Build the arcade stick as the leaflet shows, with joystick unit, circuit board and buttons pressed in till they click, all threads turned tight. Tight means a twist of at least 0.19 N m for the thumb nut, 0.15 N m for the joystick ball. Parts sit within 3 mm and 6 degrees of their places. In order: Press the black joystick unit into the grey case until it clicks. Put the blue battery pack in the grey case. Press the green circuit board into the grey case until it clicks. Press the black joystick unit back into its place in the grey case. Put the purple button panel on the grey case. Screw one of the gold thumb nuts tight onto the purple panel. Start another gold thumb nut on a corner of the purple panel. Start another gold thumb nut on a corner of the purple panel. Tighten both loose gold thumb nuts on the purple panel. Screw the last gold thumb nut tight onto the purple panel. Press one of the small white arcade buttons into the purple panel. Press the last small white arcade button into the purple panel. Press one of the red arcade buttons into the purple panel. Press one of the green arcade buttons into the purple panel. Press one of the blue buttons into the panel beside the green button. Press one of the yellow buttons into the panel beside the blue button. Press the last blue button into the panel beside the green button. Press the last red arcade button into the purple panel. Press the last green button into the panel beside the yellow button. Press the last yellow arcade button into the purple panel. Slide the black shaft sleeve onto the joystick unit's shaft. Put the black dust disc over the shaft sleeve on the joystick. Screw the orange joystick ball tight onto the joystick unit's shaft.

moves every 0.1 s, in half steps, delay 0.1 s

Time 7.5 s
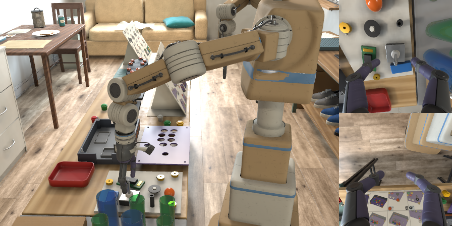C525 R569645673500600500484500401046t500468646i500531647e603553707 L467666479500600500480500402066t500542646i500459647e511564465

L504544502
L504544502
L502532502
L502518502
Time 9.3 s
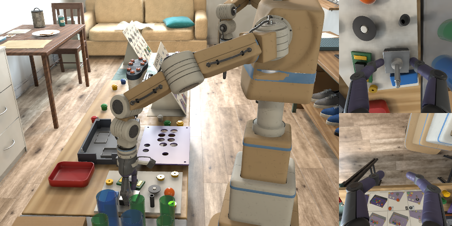C525 R569645673500600500484500401046t500468646i500531647e603553707 L467677480500600500480500402052t500538646i500469647e510573469

Lt500472492i500536485
Lt500465487i500546476
Lt500466488
L502494500t500466488i500547476
L502490500
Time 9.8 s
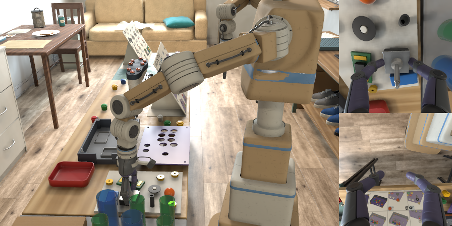C525 R569645673500600500484500401046t500468646i500531647e603553707 L467677480500600500480500402047t500534645i500471646e510573469

L502482500
L502474500500502500500
L504464506500508500500
L503456514500514500500
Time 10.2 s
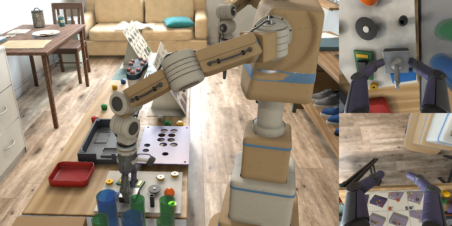C525 R569645673500600500484500401046t500468646i500531647e603553707 L467674480500600500479500402047t500534645i500471646e510571468

L504462528500524498500
L504476542500534498500
L503484550500538500500
L501486548500538500500e488486529
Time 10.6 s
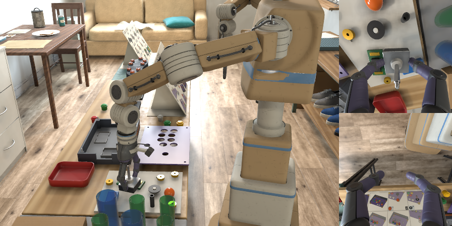C525 R569645673500600500484500401046t500468646i500531647e603553707 L467668486500600500461500408047t500534645i500471646e509567468

L503486548500538500500e484488531
L503488548500538500500e488496529
L503488548500538500500e488500529
L503488544500534500500
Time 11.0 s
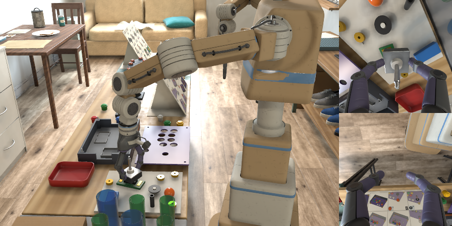C525 R569645673500600500484500401046t500468646i500531647e603553707 L467666498500600500434500424047t500534645i500471646e506564475

L502490528500522500500
L503494510
hold
hold
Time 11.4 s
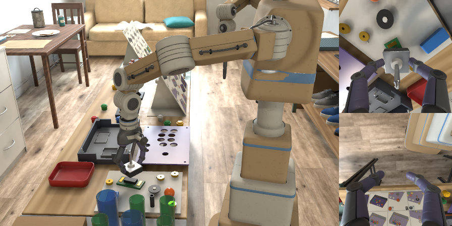C525 R569645673500600500484500401046t500468646i500531647e604553707 L468665502500600500427500431047t500534645i500471646e505564477

hold
hold
B502501500
B508503498
B516507496
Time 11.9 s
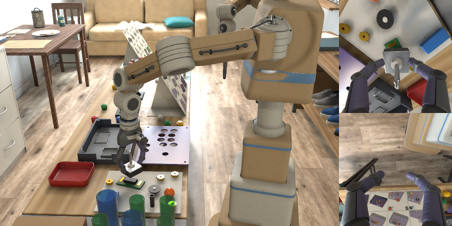C525 R569645673499600500484500401046t500468646i500531647e602553707 L467665502500600500428500431047t500534645i500471646e504564477

B524511494
B532514492
R498496496 B537516491
B540518491
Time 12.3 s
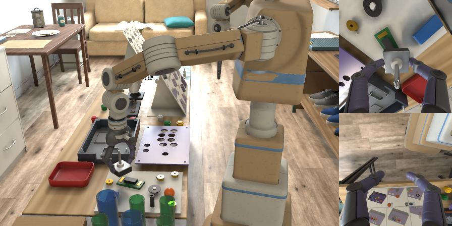C525 R559645672500600500482500402046t500468646i500531647e591553705 L454665503500600500426500433047t500534645i500471646e488564478

B541518490
B541518490
B539517491
B534515492
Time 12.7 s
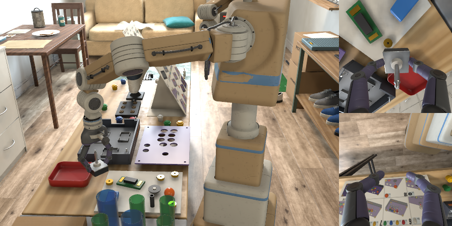C525 R543645671500600500479500402046t500468646i500531647e577553703 L433665505500600500424500435047t500534645i500471646e468564478

B528512493
B520509495
B512505497
hold
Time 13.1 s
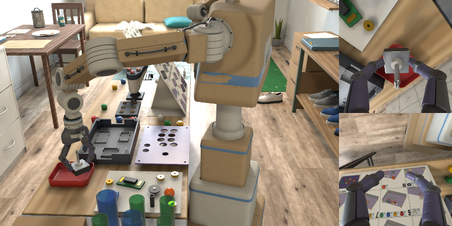C525 R534645671500600500478500403046t500468646i500531647e571553703 L422665506500600500423500436047t500534645i500471646e458564479

hold
hold
hold
hold
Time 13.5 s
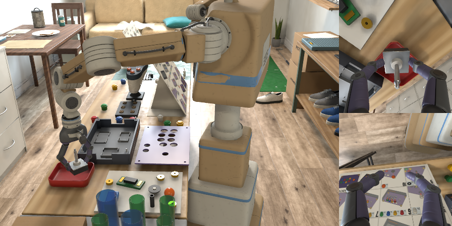C525 R534645671499600500477500403046t500468646i500531647e570553703 L421665507500600500423500436047t500534645i500471646e457564479

hold
hold
hold
L509494517500508500500
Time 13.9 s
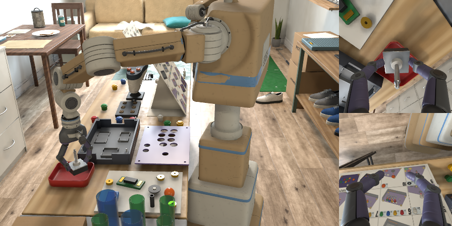C525 R534645671500600500478500403046t500468646i500531647e570553703 L421665507500600500423500436047t500534645i500471646e457564479

L518492533500516500500
L523490549500522500500
L529490560500526500500
L532488570500530500500
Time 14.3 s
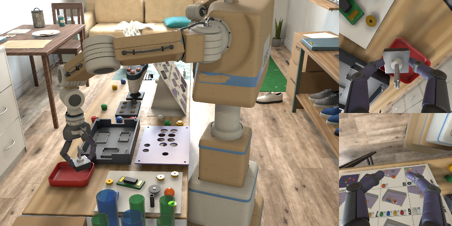C525 R534645671500600500477500403046t500468646i500531647e570553703 L424664514500600500416500446047t500534645i500471646e456563484

L536486572500534500500
L536486574500536500500
L538488578500536500500
L538488578500534500500
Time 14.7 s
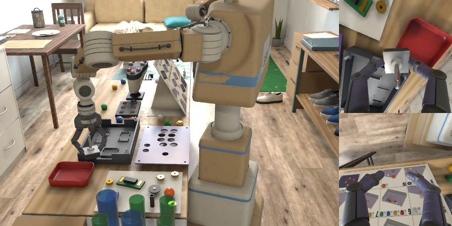C525 R534645671500600500477500403046t500468646i500531647e570553703 L430663528500600499406500465047t500534645i500471646e455562490

L538488576502534498500e498488562
L536492572502536498500e498492564
L534500568500534500500
L523518547500528500500
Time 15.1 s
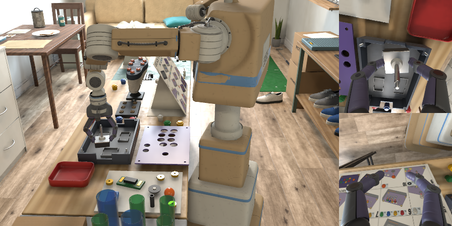C525 R534645671500600500477500403046t500468646i500531647e570553703 L438661544501600500401501490047t500534645i500471646e454560502

L515536525500520500500
L506538508
L504532500
L502516496502500500500
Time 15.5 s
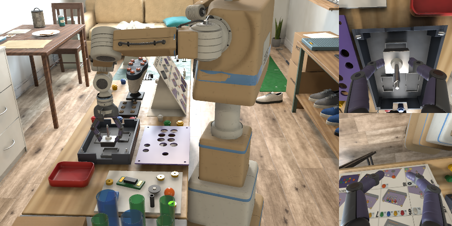C525 R534645671500600500477500403046t500468646i500531647e569552703 L441667552500600499400500505047t500534645i500471646e455565511

L502504498
hold
hold
hold
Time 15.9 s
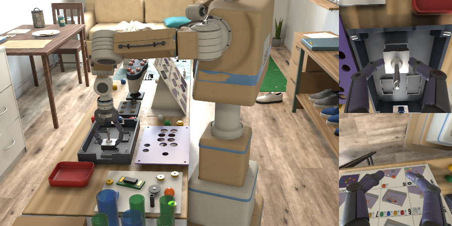C525 R534645671500600500478500403046t500468646i500531647e570552703 L441670552500600500400500505047t500534645i500471646e455566511

hold
L500496496
L500496494
hold
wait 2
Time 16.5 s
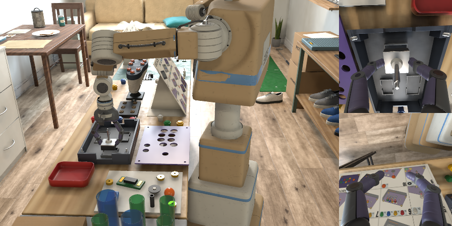C525 R534645671500600500478500403046t500468646i500531647e570552703 L441670551500600500400500505047t500534645i500471646e455566510

L500508496492500494500
L502518496489500489500
L504518498490500491500
L502510498
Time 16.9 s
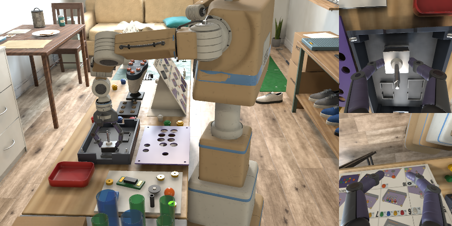C525 R534645671500600500477500403046t500468646i500531647e570552703 L441673551505600495400506505047t500534645i500471646e456568515

L502506496
L502502498
L500500500
L498498502
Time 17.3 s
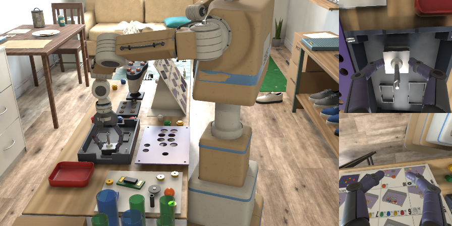C525 R534645671500600500478500403046t500468646i500531647e569552703 L441674551506600493400506505047t500534645i500471646e457570517

L498498502
hold
L500498498504500502500
L502500496508500504500
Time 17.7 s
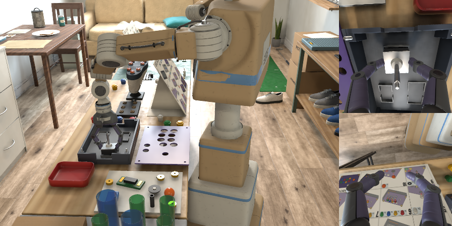C525 R534645671500600500477500403046t500468646i500531647e570552703 L440675552505600494400506505047t500534645i500471646e457571517

L502502494508500506500
L504504494508500506500
L504506494506500506500
L504506494506500504500
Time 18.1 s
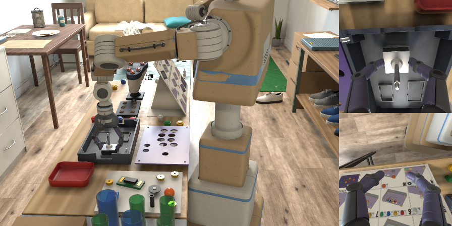C525 R534645671500600500478500403046t500468646i500531647e569552703 L441676551501600499400501505047t500534645i500471646e456571513

hold
L502498496
hold
hold
L502502498
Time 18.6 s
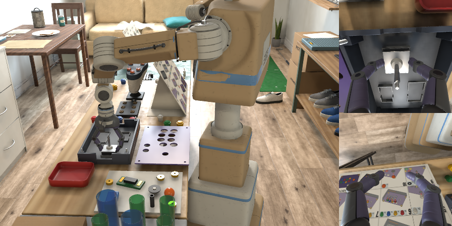C525 R534645671500600500477500403046t500468646i500531647e570552703 L441677551500600501400500505047t500534645i500471646e456571511

L502510498
L502518496
L502526496
L502526496
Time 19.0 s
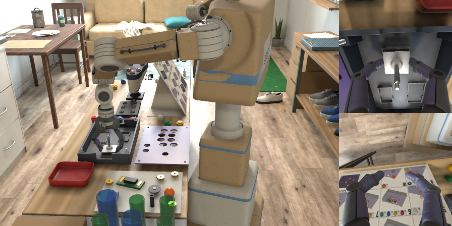C525 R534645671499600500478500403046t500468646i500531647e569552703 L441678551500600501400500505047t500534645i500471645e456572511

L502520496
L502508496
L502494498
L502492498
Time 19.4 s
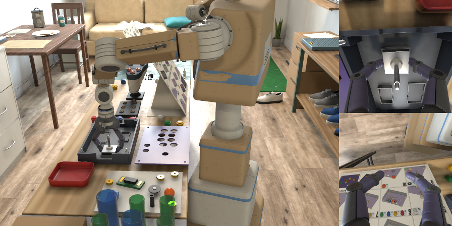C525 R534645671500600500478500403046t500468646i500531647e569552703 L441678551500600501400500505047t500534645i500470646e456572511

L502490498
hold
hold
hold
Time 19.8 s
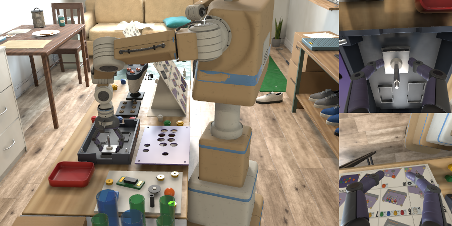C525 R534645671500600500477500403046t500468646i500531647e570552703 L441677551500600501400500505047t500534645i500470646e456572511

hold
L502496498
L502500498
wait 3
Lt500482496i500526492
Lt500501500i500501500
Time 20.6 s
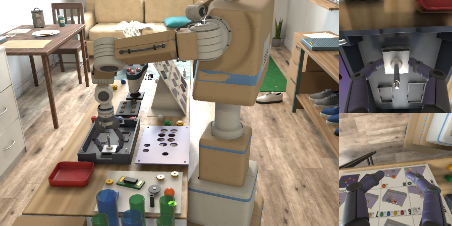C525 R534645671500600500478500403046t500468646i500531647e570552703 L441677551500600501400500505048t500534645i500470646e456572511

Lt500502500i500498500
Lt500504500i500496500
Lt500503500i500496500
hold
Lt500499500i500496500
Lt500499500
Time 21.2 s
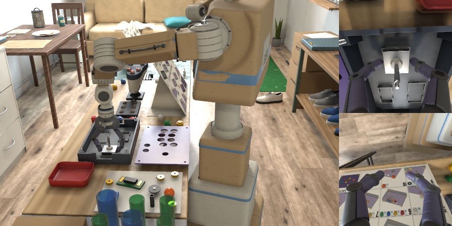C525 R534645671500600500477500403046t500468646i500531647e570552703 L441678551500600501400500505057t500539645i500465646e456572511

L502492496
L502480496t500500501
L500470498i500499501
L502466498
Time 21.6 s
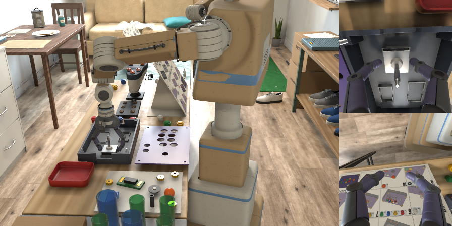C525 R534645671500600500478500403046t500468646i500531647e570552703 L441675551500600501400500505059t500538646i500463646e455570510

L502474498
L502486496
hold
hold
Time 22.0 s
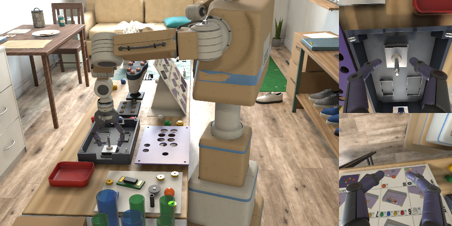C525 R534645671500600500478500403046t500468646i500531647e570552703 L441671551500600501400500505060t500538646i500462647e455568509

hold
L502480494500504500500t500511500i500489500
L503464484500508500500
L506462468500520500500
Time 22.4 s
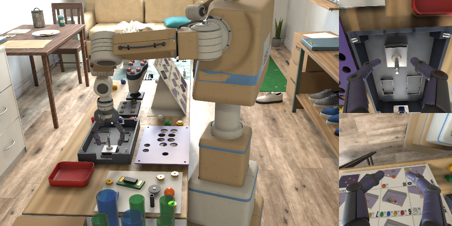C525 R534645671500600500478500403046t500468646i500531647e570552703 L441669550500600501400500507070t500544646i500457647e455567509

L509470452500530500500
L511476441500536500500
L512480437500536498500e499470450
L512482437498536498500e501478450
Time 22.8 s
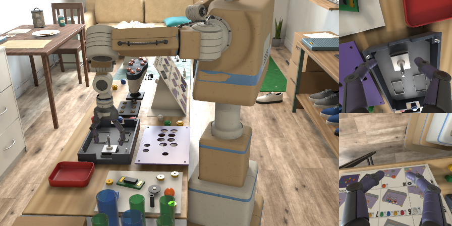C525 R534645671500600500478500403046t500468646i500531647e570552703 L442663541500600501404499528081t500549646i500452647e454561500

L510484434498536500500e505494442
L510488436500536500500e508498438
L510490434500538500500e512506437
L512492435498538500500
